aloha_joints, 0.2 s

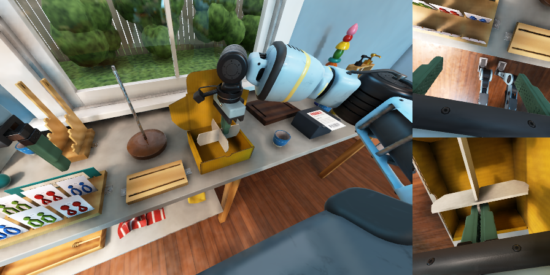R joints 125 42 -83 101 93 -99 -31, 527 -207 104, -1 -1 -100, 100 1 -1, 2. L joints 151 51 -93 114 -67 99 -115, 442 229 215, 0 0 -100, 0 -100 0, 110. Torso joints 302. Base. Head -20 46. Camera 222 -27 424, 66 -24 -72, -34 -94 0
[2.629, 0.884, -1.616, 1.997, -1.166, 1.735, -2.001, 1.00, 2.188, 0.733, -1.442, 1.765, 1.624, -1.722, -0.546, 0.02, 0.302, 0.000, 0.000, 0.000, -0.351, 0.798]

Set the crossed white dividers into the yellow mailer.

[2.630, 0.884, -1.615, 1.995, -1.165, 1.736, -2.002, 1.00, 2.144, 0.736, -1.470, 1.770, 1.577, -1.668, -0.549, 0.00, 0.302, 0.000, 0.000, 0.000, -0.349, 0.799]
